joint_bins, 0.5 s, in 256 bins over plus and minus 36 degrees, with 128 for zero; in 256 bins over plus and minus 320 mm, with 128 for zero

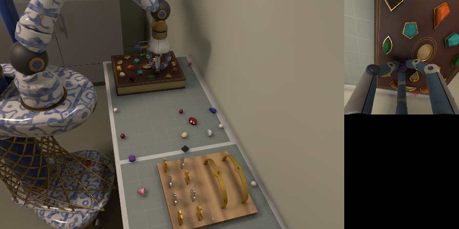R joints -52 31 -27 102 17 51 -74, 456 239 76, 0 0 -100, -2 100 0, 18, tips 0 -15 147, 17 9 146, -14 8 147. Torso joints 520. Base. Camera 545 -653 711, -1 70 -72, 99 8 7

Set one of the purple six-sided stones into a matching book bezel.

129 130 129 129 129 125 128 5 128 128 128 128 128 128 128 128 128 128 128 128 128
